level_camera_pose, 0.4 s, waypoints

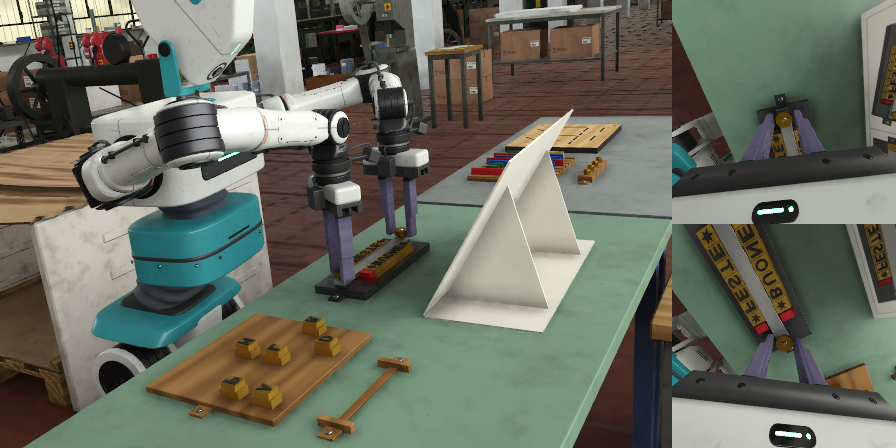R -37 459 1202, 0 100 0, 39 0 -92, 38. L 87 460 1403, 0 100 0, 81 0 -59, 38. Camera 496, -3 30 95, 99 10 0
R491615551500600500539500408038 L522615601500600500581500441038

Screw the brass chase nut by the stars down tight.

R491615551500600500597500474038 L522615601500600500597500526038
